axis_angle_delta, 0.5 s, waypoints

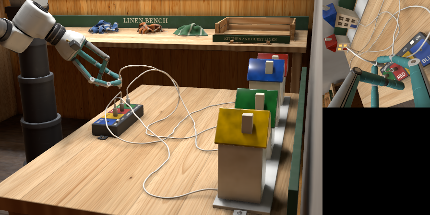R 369 -185 147, 68 34 -65, -70 4 -71, 36, tips 0 53 154, 11 1 196, -10 1 195. Base. Camera 772 -1352 446, -22 93 -30, 97 22 -3

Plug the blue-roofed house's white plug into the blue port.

position: -5.1 -6.5 -4.3; rotation: -0.84 -0.53 0.13 17.4; gripper: 2.2; thumb: 0.0 0.0 0.0; index: -1.7 -0.3 -0.6; middle: 1.7 -0.3 -0.6
base: 0.0 0.0 0.0
